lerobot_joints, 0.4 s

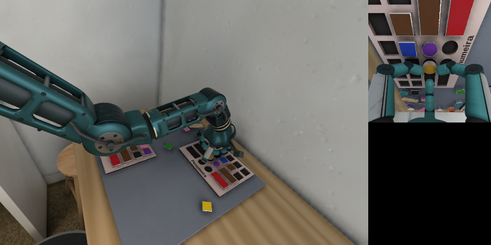R joints 3 37 67 -7 -69 -152, 634 -10 28, -2 19 -98, -89 44 10, 28, tips 0 -23 137, 20 12 136, -18 10 135. Torso joints 654. Base. Camera 283 -324 476, 47 66 -58, 86 -50 12
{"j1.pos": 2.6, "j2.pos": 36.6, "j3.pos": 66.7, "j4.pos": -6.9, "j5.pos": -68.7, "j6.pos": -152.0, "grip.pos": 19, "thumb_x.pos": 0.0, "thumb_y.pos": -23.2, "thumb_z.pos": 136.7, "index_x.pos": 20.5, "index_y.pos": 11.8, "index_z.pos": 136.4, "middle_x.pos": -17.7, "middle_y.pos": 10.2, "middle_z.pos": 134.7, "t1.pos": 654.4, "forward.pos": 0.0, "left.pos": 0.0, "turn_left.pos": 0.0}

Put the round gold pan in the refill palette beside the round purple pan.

{"j1.pos": 3.1, "j2.pos": 36.2, "j3.pos": 66.9, "j4.pos": -6.1, "j5.pos": -68.1, "j6.pos": -152.2, "grip.pos": 9, "thumb_x.pos": 0.0, "thumb_y.pos": -20.0, "thumb_z.pos": 135.2, "index_x.pos": 17.0, "index_y.pos": 9.6, "index_z.pos": 134.5, "middle_x.pos": -17.7, "middle_y.pos": 9.8, "middle_z.pos": 134.5, "t1.pos": 654.4, "forward.pos": 0.0, "left.pos": 0.0, "turn_left.pos": 0.0}
